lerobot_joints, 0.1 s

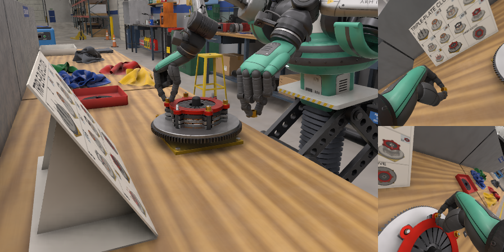R joints 124 11 -120 95 85 -87 129, 518 -43 119, -1 1 -100, 65 -76 -1, 1, tips 14 35 124, 16 59 125, 6 45 62, -10 43 56, -22 42 50. L joints 125 86 -111 134 63 -73 63, 446 288 160, 0 -1 -100, -98 -18 1, 1, tips 16 -35 124, 16 -58 125, 7 -45 62, -11 -43 56, -22 -42 50. Torso joints 231. Base. Camera 796 821 342, -35 -88 -32, -93 37 -1
{"right_j1.pos": 123.5, "right_j2.pos": 11.4, "right_j3.pos": -120.0, "right_j4.pos": 95.2, "right_j5.pos": 84.6, "right_j6.pos": -86.8, "right_j7.pos": 128.6, "right_grip.pos": 1, "right_thumb_x.pos": 14.1, "right_thumb_y.pos": 35.3, "right_thumb_z.pos": 123.8, "right_index_x.pos": 15.7, "right_index_y.pos": 58.6, "right_index_z.pos": 125.3, "right_middle_x.pos": 6.5, "right_middle_y.pos": 44.8, "right_middle_z.pos": 62.2, "right_ring_x.pos": -10.5, "right_ring_y.pos": 43.2, "right_ring_z.pos": 55.5, "right_little_x.pos": -22.0, "right_little_y.pos": 41.8, "right_little_z.pos": 50.5, "left_j1.pos": 124.5, "left_j2.pos": 85.5, "left_j3.pos": -111.4, "left_j4.pos": 133.8, "left_j5.pos": 63.1, "left_j6.pos": -73.2, "left_j7.pos": 62.6, "left_grip.pos": 1, "left_thumb_x.pos": 16.2, "left_thumb_y.pos": -35.2, "left_thumb_z.pos": 124.1, "left_index_x.pos": 15.8, "left_index_y.pos": -57.8, "left_index_z.pos": 125.1, "left_middle_x.pos": 6.5, "left_middle_y.pos": -44.8, "left_middle_z.pos": 62.2, "left_ring_x.pos": -10.5, "left_ring_y.pos": -43.1, "left_ring_z.pos": 56.0, "left_little_x.pos": -22.1, "left_little_y.pos": -42.2, "left_little_z.pos": 50.5, "t1.pos": 230.8, "forward.pos": 0.0, "left.pos": 0.0, "turn_left.pos": 0.0}

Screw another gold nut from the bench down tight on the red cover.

{"right_j1.pos": 121.4, "right_j2.pos": 9.1, "right_j3.pos": -118.4, "right_j4.pos": 90.3, "right_j5.pos": 87.9, "right_j6.pos": -92.4, "right_j7.pos": 134.7, "right_grip.pos": 0, "right_thumb_x.pos": 21.3, "right_thumb_y.pos": 50.2, "right_thumb_z.pos": 118.8, "right_index_x.pos": 17.8, "right_index_y.pos": 44.3, "right_index_z.pos": 120.3, "right_middle_x.pos": 6.5, "right_middle_y.pos": 44.9, "right_middle_z.pos": 62.2, "right_ring_x.pos": -10.7, "right_ring_y.pos": 43.4, "right_ring_z.pos": 55.2, "right_little_x.pos": -21.2, "right_little_y.pos": 41.0, "right_little_z.pos": 51.0, "left_j1.pos": 124.6, "left_j2.pos": 85.7, "left_j3.pos": -111.4, "left_j4.pos": 133.9, "left_j5.pos": 63.2, "left_j6.pos": -73.2, "left_j7.pos": 62.4, "left_grip.pos": 0, "left_thumb_x.pos": 17.0, "left_thumb_y.pos": -48.7, "left_thumb_z.pos": 119.4, "left_index_x.pos": 18.6, "left_index_y.pos": -44.3, "left_index_z.pos": 120.3, "left_middle_x.pos": 6.5, "left_middle_y.pos": -44.8, "left_middle_z.pos": 62.2, "left_ring_x.pos": -10.8, "left_ring_y.pos": -43.3, "left_ring_z.pos": 56.0, "left_little_x.pos": -21.7, "left_little_y.pos": -42.2, "left_little_z.pos": 50.4, "t1.pos": 230.4, "forward.pos": 0.1, "left.pos": 0.0, "turn_left.pos": 0.0}
